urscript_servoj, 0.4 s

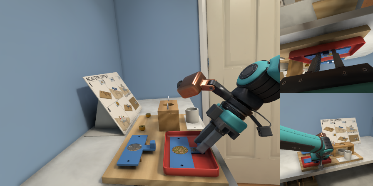R joints 6 -24 139 48 52 -86, 465 88 47, 40 54 -74, -81 59 0, 34. Camera 162 400 279, 90 -41 -16, -43 -90 -10
servoj([0.1033, -0.4183, 2.4215, 0.8306, 0.9058, -1.4943])
rq_move(177)

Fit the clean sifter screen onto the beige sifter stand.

servoj([0.0798, -0.4272, 2.3724, 0.7962, 0.9301, -1.4226])
